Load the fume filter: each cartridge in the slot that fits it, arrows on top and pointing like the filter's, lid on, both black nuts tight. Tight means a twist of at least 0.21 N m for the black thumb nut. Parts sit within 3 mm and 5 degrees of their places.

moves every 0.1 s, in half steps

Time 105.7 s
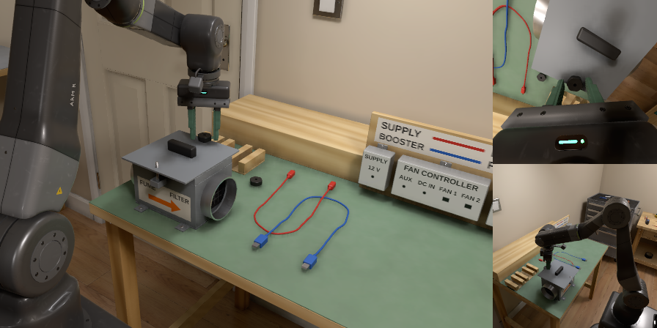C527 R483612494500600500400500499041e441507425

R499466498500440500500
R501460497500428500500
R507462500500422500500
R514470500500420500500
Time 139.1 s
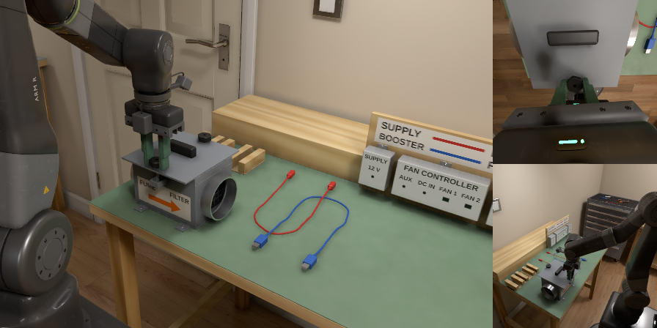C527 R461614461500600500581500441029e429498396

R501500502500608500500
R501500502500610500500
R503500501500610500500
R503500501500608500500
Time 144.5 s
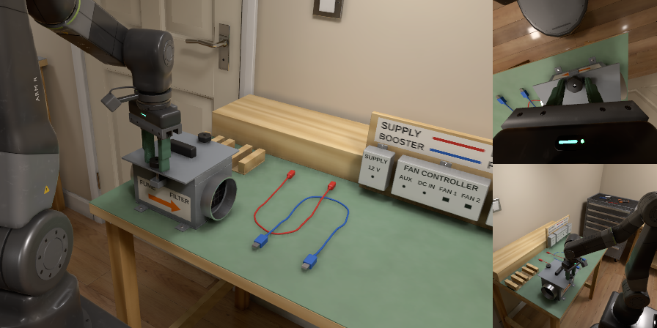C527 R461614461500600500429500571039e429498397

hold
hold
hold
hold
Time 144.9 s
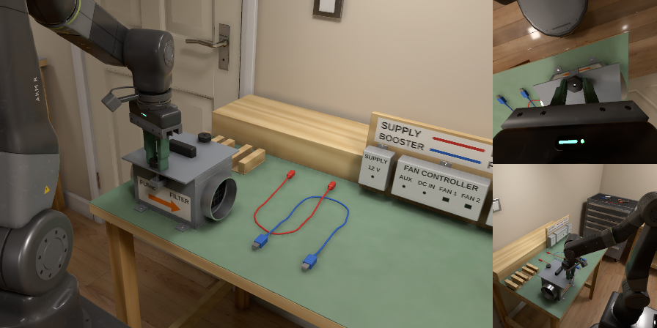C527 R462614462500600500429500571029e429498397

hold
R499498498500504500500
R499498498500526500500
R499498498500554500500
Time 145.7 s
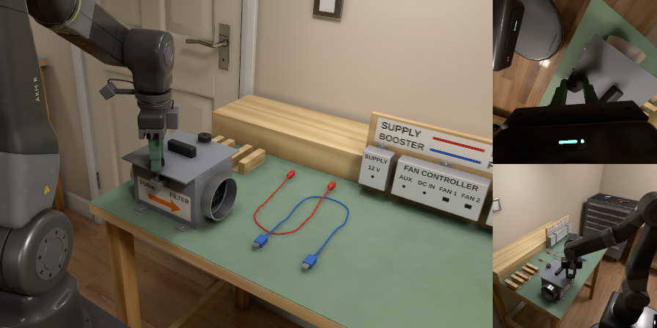C527 R462614461500600500507500600029e429498397

R498498501500604500500
R498498501500604500500
R498498501500602500500
R498498501500602500500
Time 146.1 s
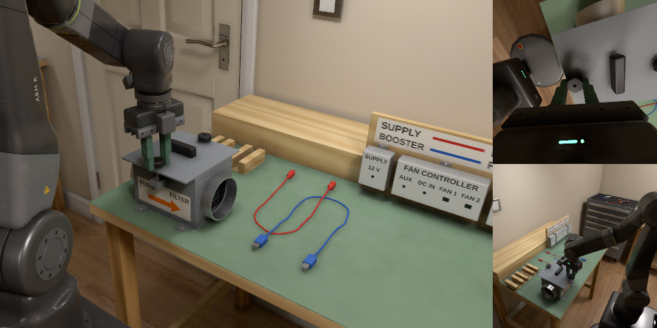C527 R462614461500600500575500566029e429498397

R499498503500602500500
R499498503500602500500
R499498503500604500500
R499498503500604500500
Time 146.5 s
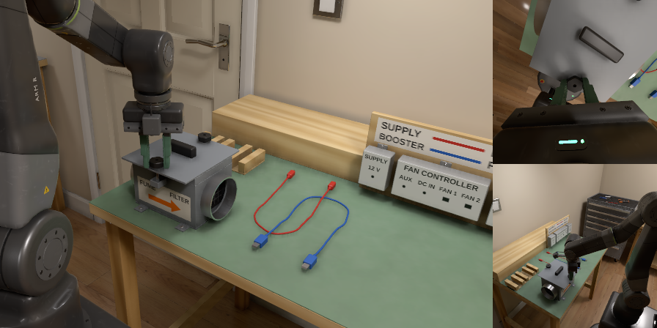C527 R461614461500600500600500493029e429498397

R501498502500602500500
R501498502500602500500
R502498503500602500500
R502498503500604500500
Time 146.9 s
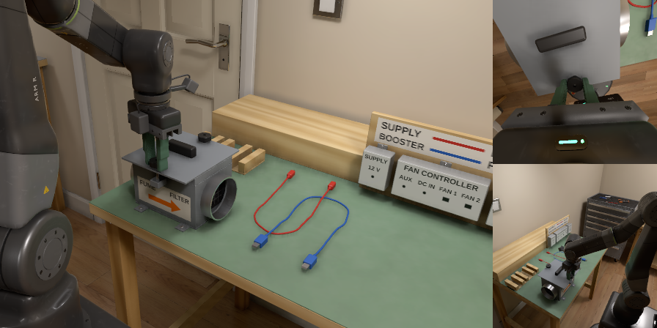C527 R461614461500600500566500425029e429498396

R502498503500604500500
R501498502500600500500
R503498501500588500500
R503498501500570500500
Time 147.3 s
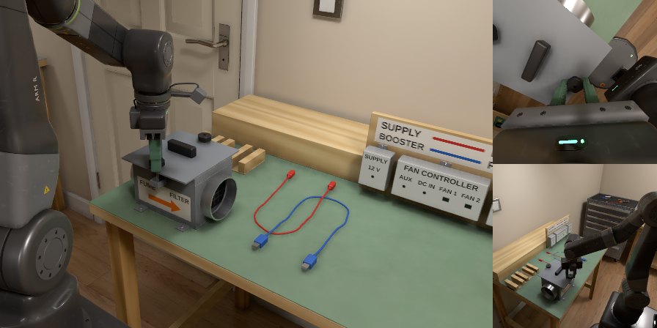C527 R461614461500600500504500400031e429498397

R501498502500540500500
R500498500
hold
hold
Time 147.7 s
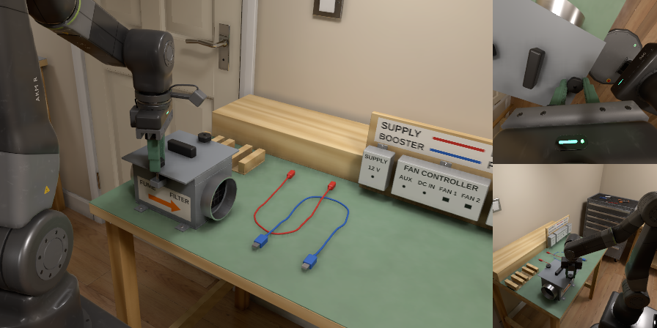C527 R462614461500600500493500400031e429498397

R498498501500528500500
R498498501500548500500
R498498501502536499500
hold
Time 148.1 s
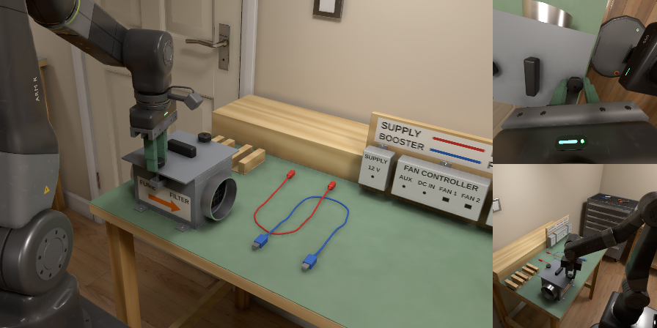C527 R461614461500600500471500404031e429498397

hold
hold
R500498500500534500500
R500498500500562500500
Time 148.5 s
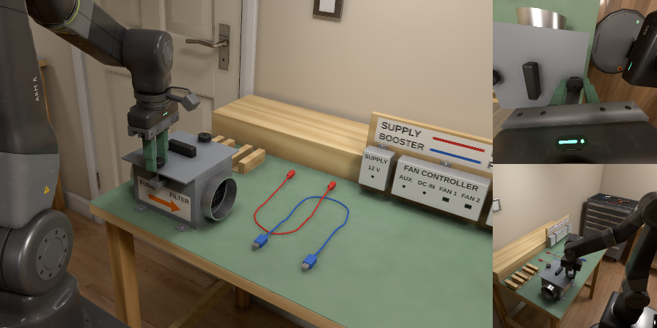C527 R461614461500600500455500411030e429498397

R501498502501546502500
hold
hold
R500498500500500500512
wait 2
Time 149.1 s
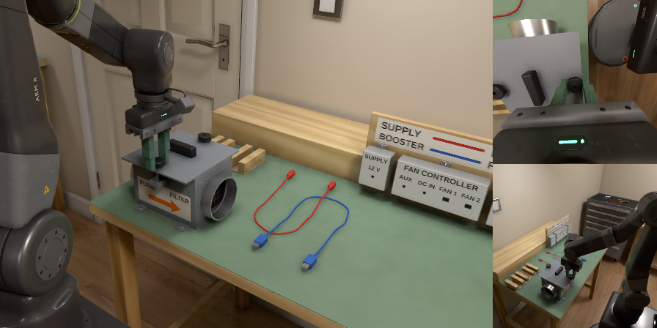C527 R461614461500600500444500417029e429498397

hold
R500500500
hold
hold
hold
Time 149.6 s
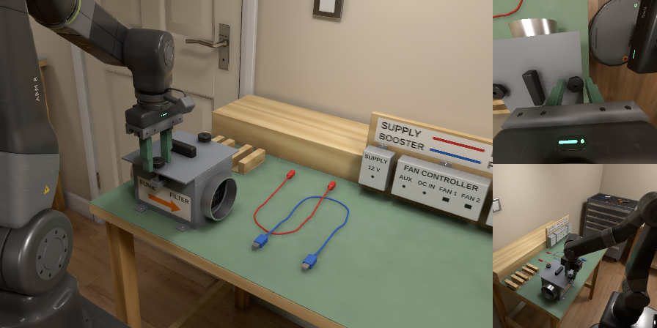C527 R461614462500600500444500417041e429498397

R500494500500492500500
R500486500500478500500
R499478498502460499500
R499470498502442499500
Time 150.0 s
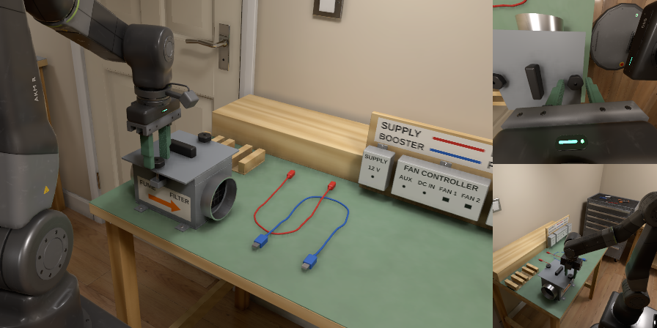C527 R461612462500600500458500409041e429498395

R501462502500428500500
R503460505500420500500
R509466511500416500500
R515476519499414498500
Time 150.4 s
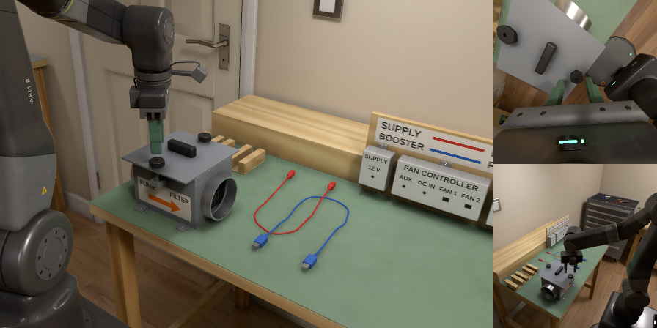C527 R462603463500600501516501401041e428497391

R521486532499414498500
R527494542500412500500
R530498545500412500500
R530500545500414500500
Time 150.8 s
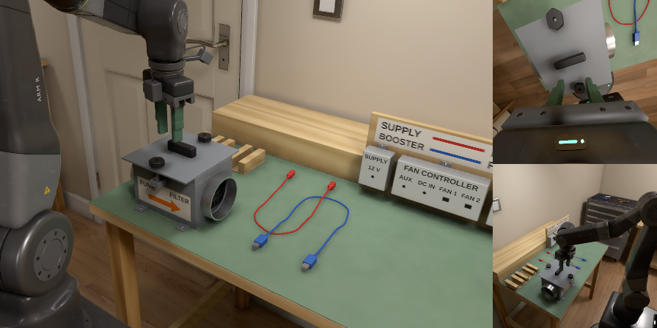C527 R468602471500600500574500433041e430498399

R531500547500414500500
R532500546499412498500
R532500546499412498500
R530500545500414500500
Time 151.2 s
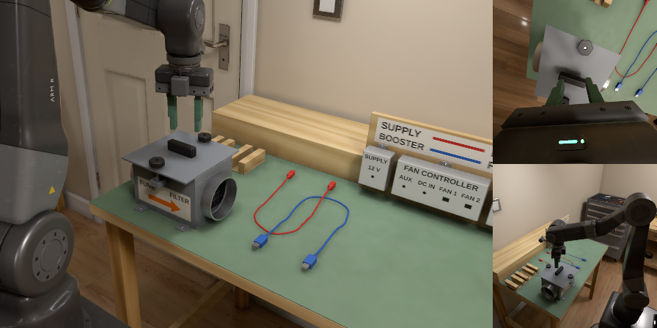C527 R475602482500600499600500493041e435501410

R530500545502414499500
R528500544502414499500
R524504537500414500500
R519512528500414500500
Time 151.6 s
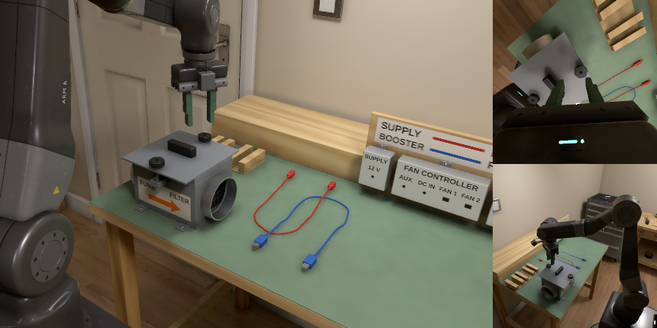C527 R481602491500600500583500555041e439504419

R514520517502414499500
R507524507502416499500
R501528502500424500500
R499530498500436500500
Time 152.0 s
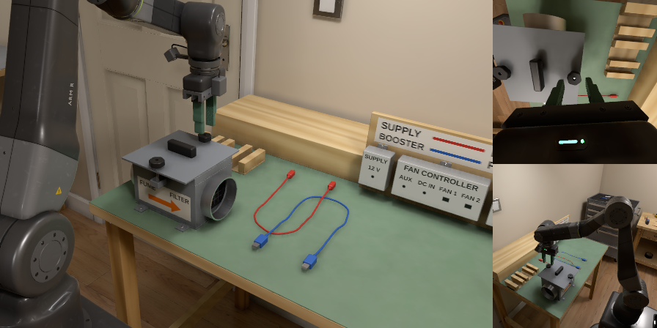C527 R483608494500600500535500594041e441506424

R499528498502456499500
R499526498502474499500
R499518498500488500500
R501510497500496500460
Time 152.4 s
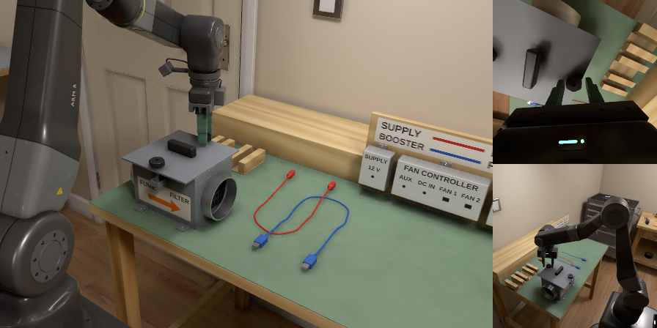C527 R483614494500600500512500599041e441508426

hold
hold
hold
hold
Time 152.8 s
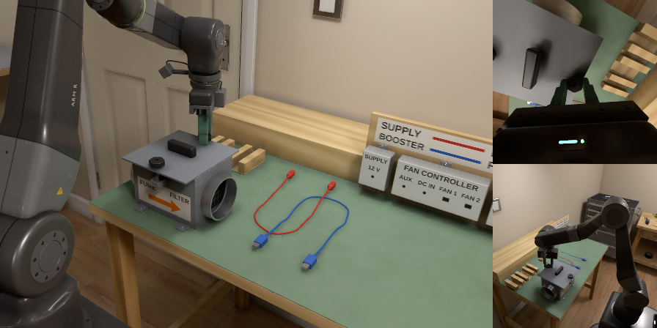C527 R483614494500600500512500599029e442508426

hold
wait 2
R498498501500526500500
R498498501501554502500
R498498501503578501500
